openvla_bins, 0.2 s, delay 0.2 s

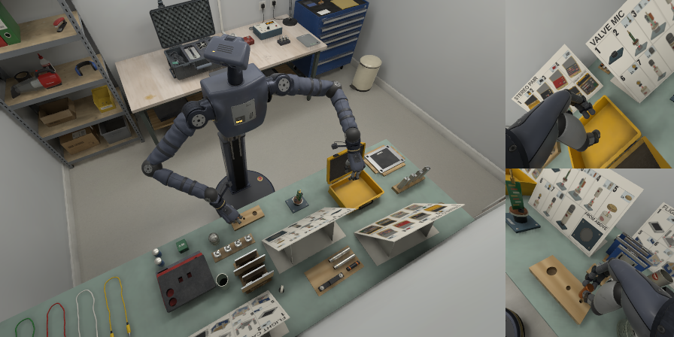R -87 260 1361, 18 42 89, 71 57 -41, 7, tips 16 39 121, 25 60 125, 4 62 124, -10 40 61, -21 39 55. L 514 32 1348, 3 57 82, -29 -78 55, 30, tips 15 -24 124, 23 -69 125, 6 -69 125, -10 -40 66, -21 -39 60. Base. Camera 2153, -3 -57 -82

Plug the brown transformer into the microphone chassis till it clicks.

162 113 125 129 138 142 0 127 125 130 128 129 129 128 129 129 128 129 127 128 128 127 128 128 128 128 128 128 80 128 128 128 128 128 128 128 128 128 128 128 128 128 128 128 128 128 128
